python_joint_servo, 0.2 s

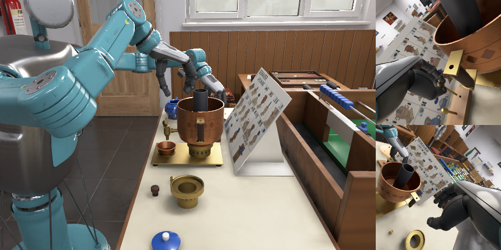R joints 115 40 -67 115 74 -89 54, 540 -110 307, 8 4 -100, 94 34 8, 37, tips 15 21 124, 24 73 125, 7 73 125. L joints 90 45 -65 84 81 -60 -5, 664 210 132, 5 -5 -100, -76 65 -7, 5, tips 15 -36 124, 24 -57 125, 6 -56 125. Torso joints 152. Base. Camera 592 -862 529, -3 92 -40, 100 3 -1
right.servo_j([2.004, 0.690, -1.161, 2.008, 1.291, -1.557, 0.945])
right.gripper.move(0.037)
right.move_thumb(0.015, 0.021, 0.124)
right.move_index(0.024, 0.073, 0.125)
right.move_middle(0.007, 0.073, 0.125)
left.servo_j([1.563, 0.785, -1.142, 1.475, 1.407, -1.054, -0.093])
left.gripper.move(0.005)
left.move_thumb(0.015, -0.036, 0.124)
left.move_index(0.024, -0.057, 0.125)
left.move_middle(0.006, -0.056, 0.125)
torso.move(0.152)
base.move(0.000, 0.000, 0.000)

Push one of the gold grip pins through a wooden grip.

left.servo_j([1.565, 0.784, -1.141, 1.473, 1.407, -1.057, -0.094])
left.gripper.move(0.000)
left.move_thumb(0.016, -0.046, 0.121)
left.move_index(0.023, -0.051, 0.123)
left.move_middle(0.006, -0.052, 0.123)
